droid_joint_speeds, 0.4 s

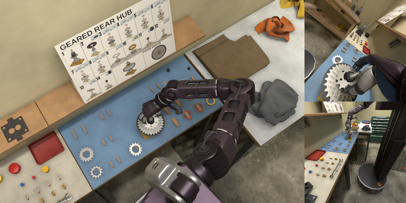R joints 46 71 -74 109 98 -40 -49, 390 -208 942, 1 3 -100, 31 95 3, 49, tips 13 6 105, 20 69 105, 6 67 105, -8 34 56, -18 33 50. Torso joints 785. Base. Camera 14 114 2256, 30 -26 -92, -67 -74 -1

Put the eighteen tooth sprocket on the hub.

[0.00, -0.02, -0.01, 0.00, -0.07, -0.01, 0.05, 0.58, 0.003, 0.026, -0.003, -0.002, -0.016, -0.001, -0.001, -0.017, -0.002, 0.000, 0.000, -0.006, 0.000, 0.000, -0.006, 0.000, 0.000, 0.000, 0.000]
